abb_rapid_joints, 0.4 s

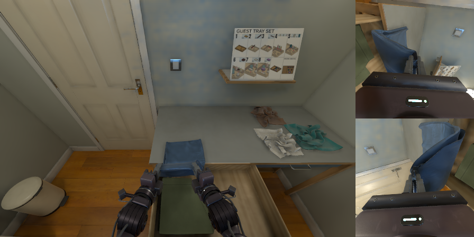R joints -2 48 -74 136 60 -30 -78, 379 -76 989, 88 27 -39, -40 -1 -92, 8. L joints -8 45 -70 137 61 -28 -82, 374 82 990, 90 -23 -38, 39 1 92, 9. Torso joints 799. Base. Head 0 43. Camera 135 0 1515, 73 0 -68, 0 -100 0
T_ROB_R: MoveAbsJ [-2.1,48.2,-74.3,136.4,59.6,-30.5,-77.6], vmax, fine, tool0;
T_ROB_R: g_MoveTo 7.7;
T_ROB_L: MoveAbsJ [-8.4,45.4,-70.1,136.9,61.3,-28.1,-82.2], vmax, fine, tool0;
T_ROB_L: g_MoveTo 8.6;
Set_torso [798.8];
Set_base [0.0,0.0,0.0];
Set_head [0.1,43.0];

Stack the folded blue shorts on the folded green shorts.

T_ROB_R: MoveAbsJ [6.9,48.9,-68.3,136.1,48.4,-44.5,-67.2], vmax, fine, tool0;
T_ROB_R: g_MoveTo 6.4;
T_ROB_L: MoveAbsJ [-1.3,44.7,-63.4,137.2,53.4,-42.1,-76.0], vmax, fine, tool0;
T_ROB_L: g_MoveTo 4.9;
Set_base [0.0,0.1,0.0];
